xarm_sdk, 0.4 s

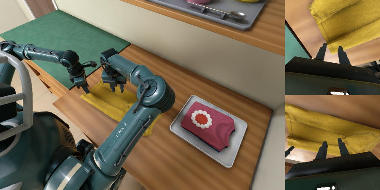R 443 -38 891, 0 -1 -100, 41 -91 1, 35. L 388 135 862, 5 -1 -100, -67 -74 -2, 37. Base. Camera 94 -387 1492, 51 30 -81, 49 -87 -1
right.set_servo_cartesian([443.2, -37.9, 891.2, 179.6, 0.4, 24.0])
right.set_gripper_position(268)
left.set_servo_cartesian([387.7, 135.0, 861.7, -178.7, -2.5, -42.2])
left.set_gripper_position(288)
base.move(0.0, 0.0, 0.0)

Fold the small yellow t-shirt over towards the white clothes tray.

right.set_servo_cartesian([464.7, 12.3, 879.8, 179.9, 0.9, 13.6])
right.set_gripper_position(291)
left.set_servo_cartesian([378.4, 136.3, 855.4, -179.2, -3.4, -25.3])
left.set_gripper_position(311)
base.move(-0.2, 0.0, 0.0)
